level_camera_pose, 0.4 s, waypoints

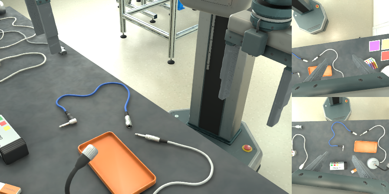R -230 355 705, 7 100 4, 52 0 -85, 99. L 195 396 505, -4 100 -4, 66 0 -75, 99. Camera 608, 0 60 80, 100 0 0
R442589426507600504552500415099 L549599376496600496566500425099

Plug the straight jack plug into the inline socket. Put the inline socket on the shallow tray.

R456597426518598502511500401086 L537605384488599494547500412086
